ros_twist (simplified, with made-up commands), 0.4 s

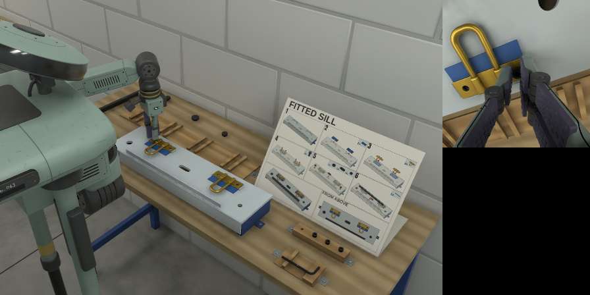R 551 219 91, 0 0 -100, 24 97 0, 8. Base. Camera -156 -898 976, 54 60 -59, 75 -67 1

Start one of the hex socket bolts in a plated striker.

twist: {linear: {x: -0.001, y: 0.000, z: 0.000}, angular: {x: 0.00, y: 0.00, z: -0.03}}
gripper: {position: 0.022}
cmd_vel: {linear: {x: 0.000, y: 0.000}, angular: {z: 0.000}}
